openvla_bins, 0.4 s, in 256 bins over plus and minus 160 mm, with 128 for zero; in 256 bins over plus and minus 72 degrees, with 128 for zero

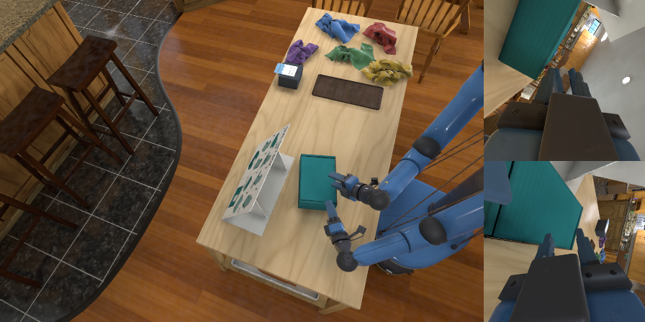R 384 78 1266, -46 -27 85, -40 -79 -47, 42. L 356 182 1227, -11 -81 58, -44 -49 -76, 36. Base. Camera 1296, -7 -49 -87

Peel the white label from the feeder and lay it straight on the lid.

128 128 128 128 128 128 113 128 128 128 128 128 128 97 125 144 126
